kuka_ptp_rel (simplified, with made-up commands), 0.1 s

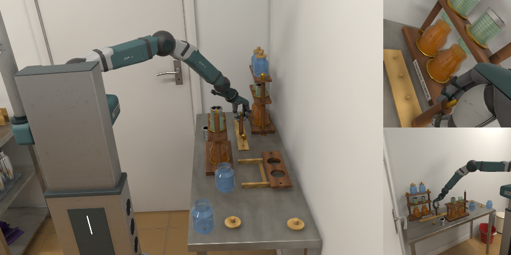R joints 57 76 61 6 0, 470 -593 107, 0 0 -100, 55 -84 0, 14, tips 15 32 124, 24 62 125, 7 60 125. Torso joints 781. Base. Camera -1138 -473 847, 90 7 -43, 4 -100 -9

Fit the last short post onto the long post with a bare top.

PTP_REL {A1 0.08, A2 -1.55, A3 1.10, A4 0.46, A5 -0.07}
GRIP(0.1)
